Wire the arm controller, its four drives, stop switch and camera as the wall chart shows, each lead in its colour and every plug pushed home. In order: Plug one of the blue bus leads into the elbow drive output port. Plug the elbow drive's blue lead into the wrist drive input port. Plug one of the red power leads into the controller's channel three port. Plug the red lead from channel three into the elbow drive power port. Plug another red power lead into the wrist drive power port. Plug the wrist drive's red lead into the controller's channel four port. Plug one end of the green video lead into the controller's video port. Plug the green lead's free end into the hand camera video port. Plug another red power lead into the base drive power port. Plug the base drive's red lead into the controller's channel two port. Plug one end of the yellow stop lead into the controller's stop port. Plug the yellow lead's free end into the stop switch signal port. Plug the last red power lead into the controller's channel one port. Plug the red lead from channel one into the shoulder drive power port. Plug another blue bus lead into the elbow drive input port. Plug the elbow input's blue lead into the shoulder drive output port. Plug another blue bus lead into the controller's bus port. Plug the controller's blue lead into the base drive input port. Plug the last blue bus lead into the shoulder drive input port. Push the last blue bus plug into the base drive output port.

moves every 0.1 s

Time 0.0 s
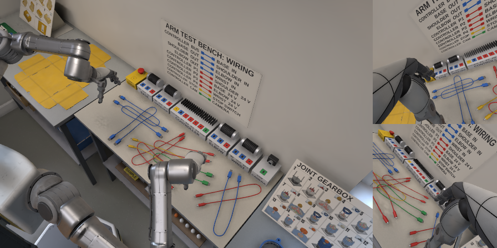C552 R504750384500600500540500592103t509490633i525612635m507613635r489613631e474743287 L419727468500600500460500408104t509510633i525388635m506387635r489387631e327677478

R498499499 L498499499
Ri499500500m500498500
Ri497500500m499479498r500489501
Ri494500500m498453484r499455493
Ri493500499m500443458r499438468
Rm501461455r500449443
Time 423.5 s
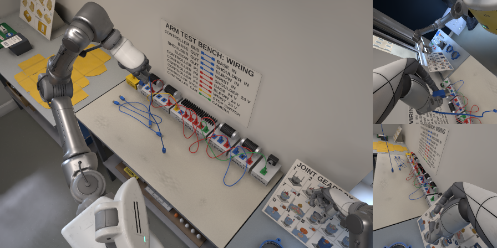C552 R604735341466594498493500600010t517532622i518570624m506547580r489543571e598737250 L464667425522593529423498564003t517462633i517435635m507452567r489453559e384687434

hold
hold
hold
hold
hold
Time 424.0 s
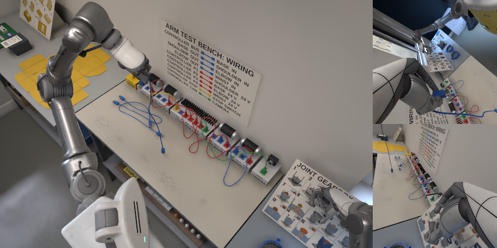C552 R604735341466594498493500600010t517532622i518570624m506547580r489543571e598737250 L464667425522593529423498564003t517462633i517435635m507452567r489453559e384687434

hold
hold
hold
hold
hold
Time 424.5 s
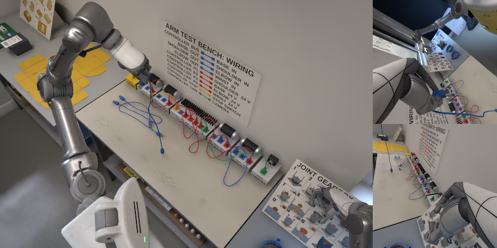C552 R604735341466594498493500600010t517532622i518570624m506547580r489543571e598737250 L464667425522593529423498564003t517462633i517435635m507452567r489453559e384687434

hold
hold
hold
hold
hold
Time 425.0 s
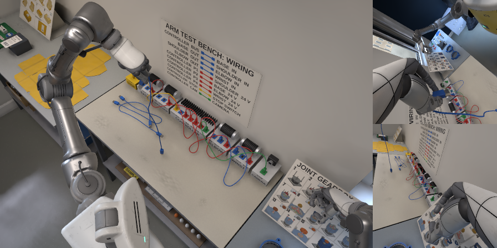C552 R604735341466594498493500600010t517532622i518570624m506547580r489543571e598737250 L464667425522593529423498564003t517462633i517435635m507452567r489453559e384687434

hold
hold
hold
hold
hold
hold
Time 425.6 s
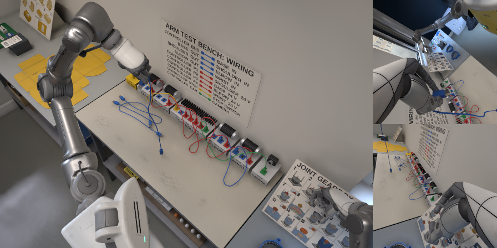C552 R604735341466594498493500600010t517532622i518570624m506547580r489543571e598737250 L464667425522593529423498564003t517462633i517435635m507452567r489453559e384687434

hold
hold
Lt503487496i502514495r500500501
hold
hold
hold
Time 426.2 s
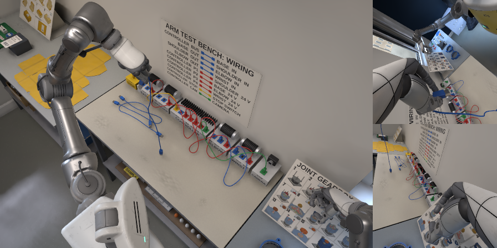C552 R604735341466594498493500600010t517532622i518570624m506547580r489543571e598737250 L464667425522593529423498564003t516463634i517435634m507452567r489453560e384687434

hold
B495500500
B482500500
B467500501
B455500501
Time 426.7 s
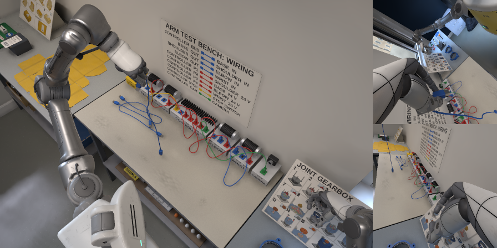C552 R602736339466594497492500600010t517532622i518570624m506547580r489543571e593737244 L462668422521594528423498564003t516463634i517435634m507452567r489453560e378686428

B450500501
B453500501
B462500501
B476500501
hold
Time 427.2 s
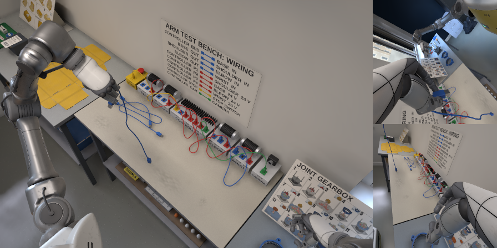C552 R583735320466594498492499600010t517532622i518570624m506547580r489543571e578737230 L442667402522593529423498564003t516463634i517435634m507452567r489453560e363687412

L502501503
hold
hold
hold
hold
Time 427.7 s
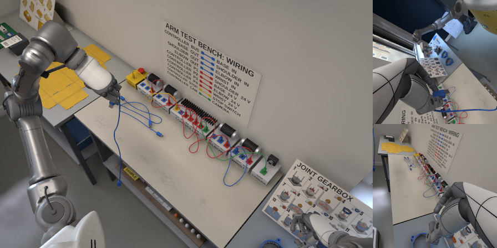C552 R584735320466594498492500600010t517532622i518570624m506547580r489543571e578737229 L443667403522593529423498564003t516463634i517435634m507452567r489453560e362687412

hold
hold
hold
hold
hold
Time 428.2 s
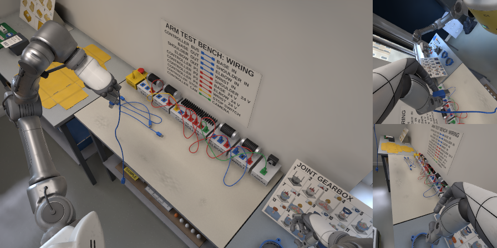C552 R584735320466594498492500600010t517532622i518570624m506547580r489543571e578737229 L443667403522593529423498564003t516463634i517435634m507452567r489453560e362687412

L498499508501499499500
L498500519501497499500
L497501528501496499500
L497501535502495499500
L496501541503493499500t503484495i502514495
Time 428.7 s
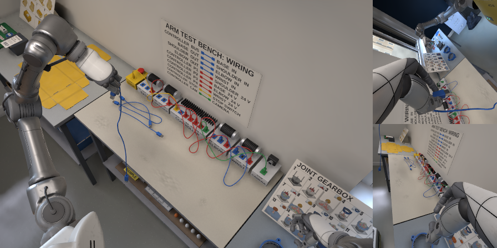C552 R584735320466594498492500600010t517532622i518570624m506547580r489543571e578737229 L442668415521592531420498559003t516463634i517435634m507452567r489453560e362688412

L496503546503491498500t504480493i503518493
L496505548504490498500t504477491i504521491
L496507549505490498500t504474489i504524489
L497511549505489498500t505471487i505527487
L497516547505488498500t505468485i500530484
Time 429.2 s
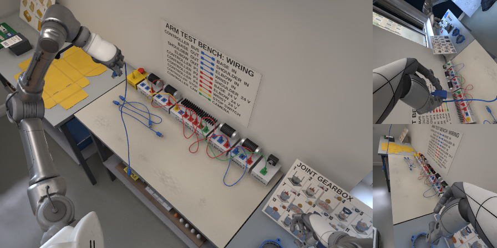C552 R584735320466594498492500600010t517532622i518570624m506547580r489543571e578737229 L441672443518590540410499544000t517461633i527437634m507452567r489453560e362692414

L497525541505488498500t506469485i497530484e486510496
L498534532506488498500t506468485i502530485
L503542516507487498500i505529486
L511547503506487498500
L521547497506487499500
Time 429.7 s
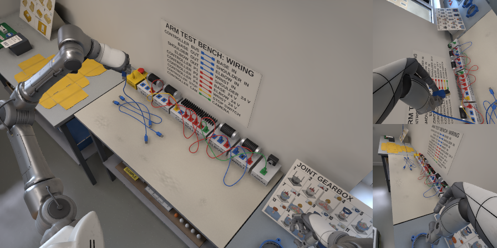C552 R583735320466594498492500600010t517532622i518570624m506547580r489543571e578737229 L442692458510585551402499521002t517462634i518436634m507452567r489453560e350697409

L529545495506487499500
L535543495506487499500
L537541495506487499500
L538539495506487499500
L538538495506487499500
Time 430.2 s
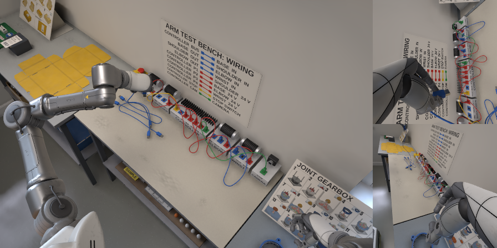C552 R584735320466594497492500600010t517532622i518570624m506547580r489543571e578737229 L460715457495580560400498495002t517462634i517436634m507452567r489453560e357707415

L540536495506487499500
L541535495506487500500
L542534494507487501500
L543534494507487501500
L544534495506487501500
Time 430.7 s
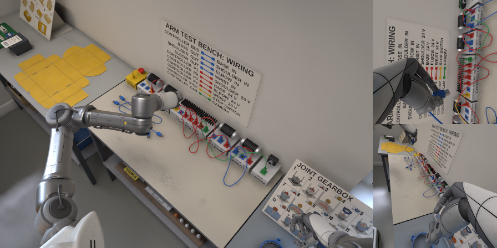C552 R584735320466594497492500600010t517532622i518570624m506547580r489543571e578737229 L481734455479573565405499470002t517462634i517436634m507452567r489453560e385723425

L543534495506488501500
L542534496506488502500
L542534497505488502500
L541534498505489502500e557516491
L540536499505489502500
